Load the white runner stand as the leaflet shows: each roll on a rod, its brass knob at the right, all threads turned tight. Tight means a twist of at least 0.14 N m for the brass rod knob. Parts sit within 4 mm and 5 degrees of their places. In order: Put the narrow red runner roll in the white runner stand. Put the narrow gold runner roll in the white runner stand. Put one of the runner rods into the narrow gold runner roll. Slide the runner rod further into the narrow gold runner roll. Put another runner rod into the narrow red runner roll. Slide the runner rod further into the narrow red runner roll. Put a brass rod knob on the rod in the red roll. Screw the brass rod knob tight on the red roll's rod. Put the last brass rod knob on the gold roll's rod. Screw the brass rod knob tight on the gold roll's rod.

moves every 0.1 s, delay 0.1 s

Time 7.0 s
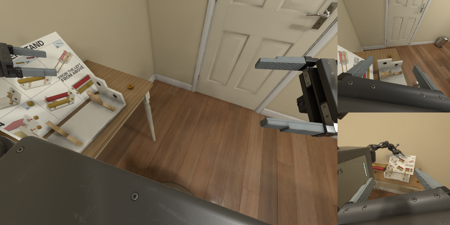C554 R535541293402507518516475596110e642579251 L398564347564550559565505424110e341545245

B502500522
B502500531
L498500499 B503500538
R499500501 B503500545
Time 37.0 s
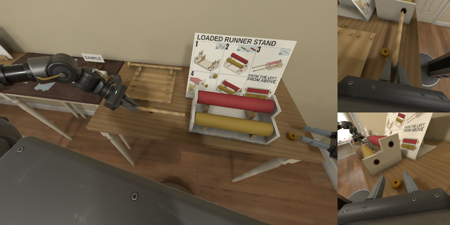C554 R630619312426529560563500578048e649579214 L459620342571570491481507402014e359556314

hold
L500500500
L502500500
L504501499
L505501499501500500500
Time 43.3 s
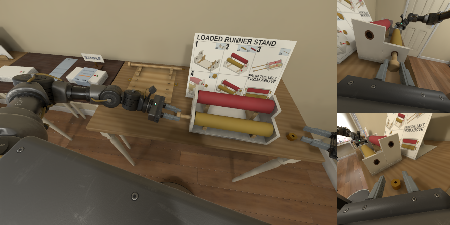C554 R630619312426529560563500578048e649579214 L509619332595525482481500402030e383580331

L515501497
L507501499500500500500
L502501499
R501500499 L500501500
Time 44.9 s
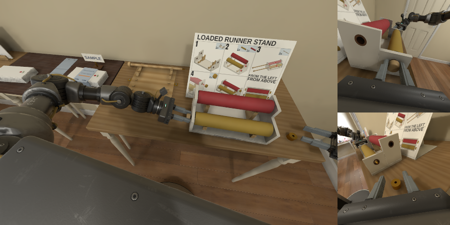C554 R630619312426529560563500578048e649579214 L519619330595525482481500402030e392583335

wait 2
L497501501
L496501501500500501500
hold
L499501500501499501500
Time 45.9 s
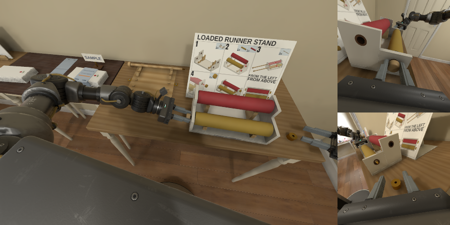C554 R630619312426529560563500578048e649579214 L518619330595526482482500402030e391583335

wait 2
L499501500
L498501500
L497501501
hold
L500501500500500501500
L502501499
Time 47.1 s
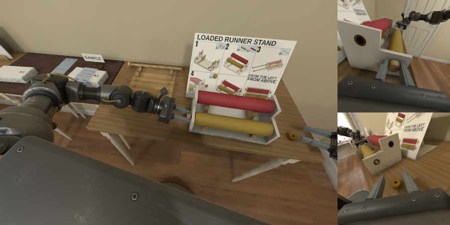C554 R630619312426529560563500578048e649579214 L519619330595527482482500402030e392583335

L499501501
L497501501
hold
L497501501
L498501500500500501500
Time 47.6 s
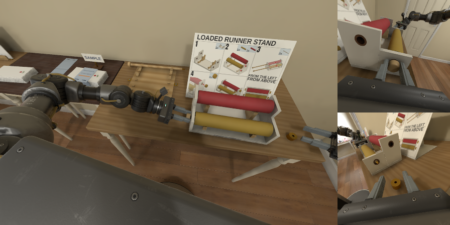C554 R630619312426529560563500578048e649579214 L518619330595527482482500402030e391583335

L500501500
L501501500
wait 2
L500501500
L498501500
R501500499
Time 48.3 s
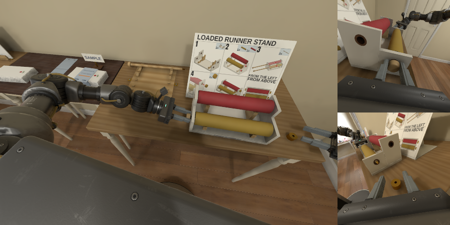C554 R630619312426529560563500578048e649579214 L518619330595527482482500402030e392583335

L498501500
R499500501 L499501500500500502500
R499500501 L501501500
L502501500
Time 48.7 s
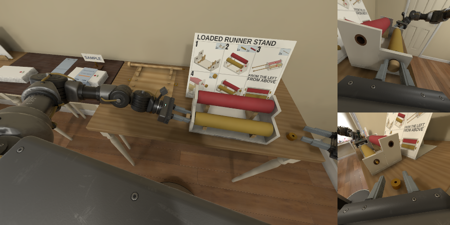C554 R630619312426529560563500578048e649579214 L518619330594528482482500402030e391583335

hold
hold
hold
L500501500501500500513
hold
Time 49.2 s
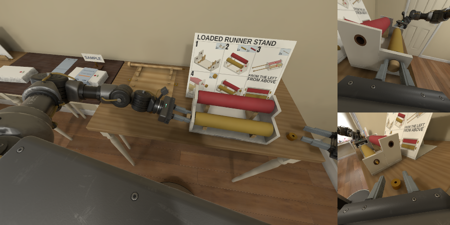C554 R630619312426529560563500578048e649579214 L519619330594528482482500402030e392582335

hold
L500499500
hold
hold
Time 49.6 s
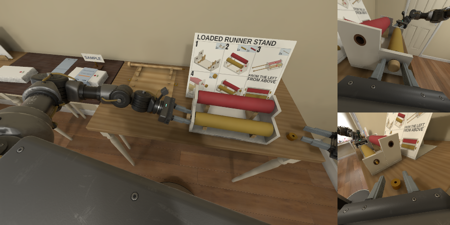C554 R630619312426529560563500578048e649579214 L519619330594528483482500402043e392583335

hold
L491497502
L482494505499499500484e484487496
L473494515501499502500e479482494
L468495527503498504500e477481492
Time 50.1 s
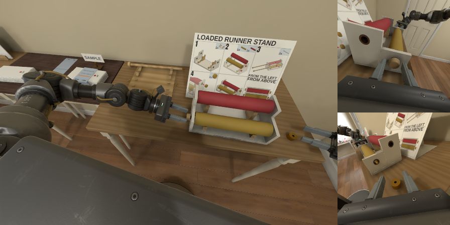C554 R630619312426529560563500578048e649579214 L513618332594529483483500402035e389580334

L468497540506497506500e482478495
L471500549508497508500
L472501552508496509500
L471501553509496509500
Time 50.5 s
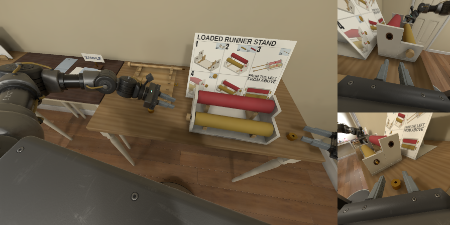C554 R630619312426529560563500578048e649579214 L500617350592539490486508401027e381571332

L471500553509496509500
L471500553508497510500
L471501553508497510500
L471501553509497510500
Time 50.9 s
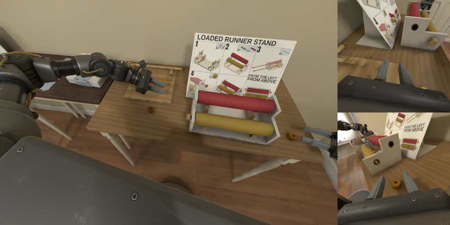C554 R630619312426529560563500578048e649579214 L487617373586552501489519402027e380564333

L470501553508496510500
L471500552508496510500
L470500552508497510500
L470501551508498510500e519482512
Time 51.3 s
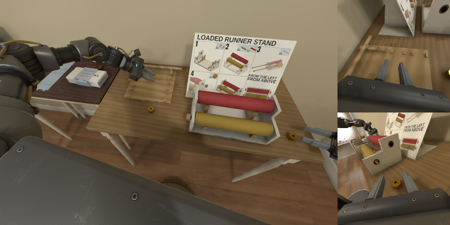C554 R630619312426529560563500578048e649579214 L474617396577563512491529405027e383558336

L469501552508497511500e522483515
L469501552507497511500
L471502548507497510500
L473502544506498510500
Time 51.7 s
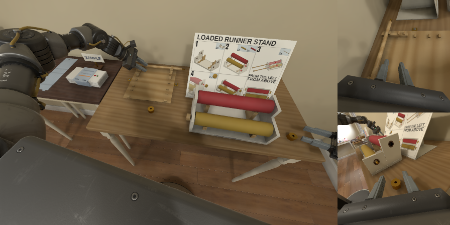C554 R630619312426529560563500578048e649579214 L461617418566572521489537408027e393551342

L480502532505498508500
L489501520
L495501509502499502500
L498501503
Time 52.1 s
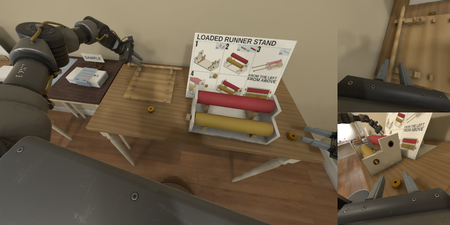C554 R630619312426529560563500578048e649579214 L453618430560576527487542410027e404550347

hold
hold
L505505501
L510510503500501500500
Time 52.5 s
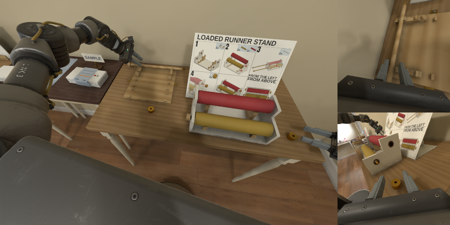C554 R630619312426529560563500578048e649579214 L453618431559576528487542410027e405550347

L513514505
L513516505
L511515505
L509512504
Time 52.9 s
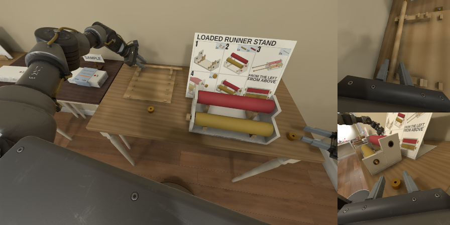C554 R630619312426529560563500578048e649579214 L458624432559576527486542410027e411554349

L507508503
L504505502
L502502501
hold
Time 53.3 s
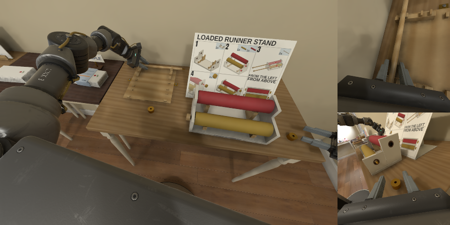C554 R630619312426529560563500578048e649579214 L461627434559576527486542410027e416557350

hold
L500500500500500500473
hold
hold
hold
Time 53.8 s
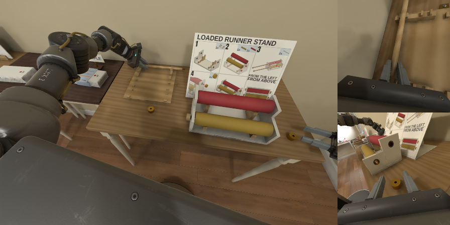C554 R630619312426529560563500578048e649579214 L461628434559576527486542410015e417558350

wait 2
L499491499
L498482497
L494475488
L489475476
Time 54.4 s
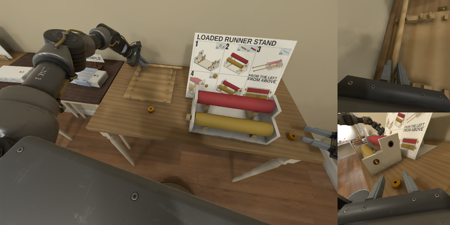C554 R630619312426529560563500578048e649579214 L460624433559576527487542410015e414555349

L483477465
L481481457501501499500
L484485453501502499500
L488489451
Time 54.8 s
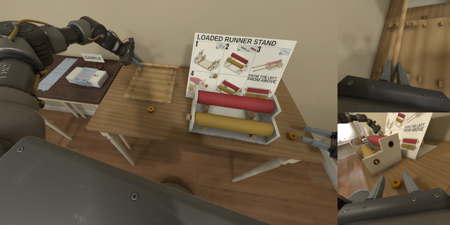C554 R630619312426529560563500578048e649579214 L454615420559576528487543411015e391547341

L493493449500502500500
L497495448
L503497449501501499500
L508498449
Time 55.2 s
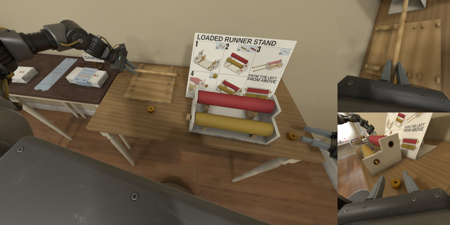C554 R630619312426529560563500578048e649579214 L451612401559576528485544412015e373546329

L513499450500501499500
L516498452500502500500
L519497456
L519496460501501499500
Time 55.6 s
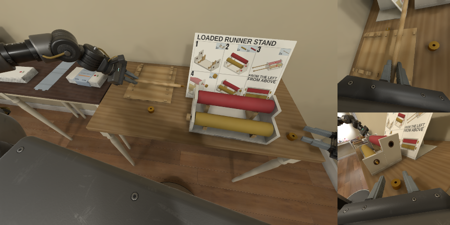C554 R630619312426529560563500578048e649579214 L456611377560575528484546413015e365547321

L515497470
L509498482
L504499492
hold
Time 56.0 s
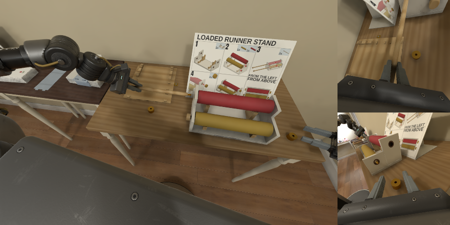C554 R630619312426529560563500578048e649579214 L462609364561574529484547413015e363548320

L500500500
hold
L501500500
L503500500
L504500499
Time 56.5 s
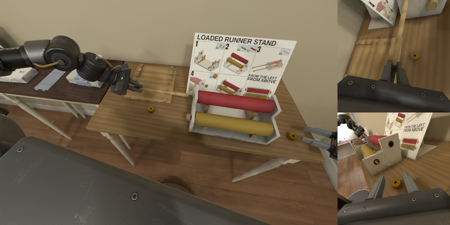C554 R630619312426529560563500578048e649579214 L463609363561574528484547413015e364548320

L505500499
L506500499500501500500
L506499499e505496505
L505500499e504496504
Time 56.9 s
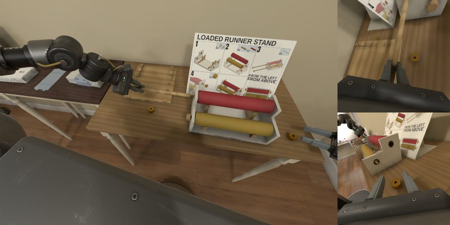C554 R630619312426529560563500578048e649579214 L465610363561574528483547413015e365548321

L505500499
L505500498
L505499499
L506499499
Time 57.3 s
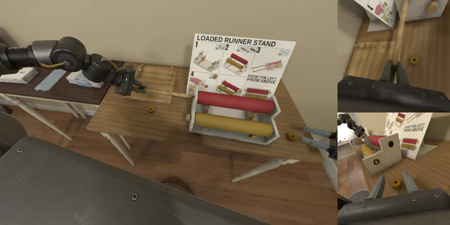C554 R630620312426529560563500578048e649579214 L467610362561574528483547413015e367547323

L506500499
L505500498
L505500499
L505499499
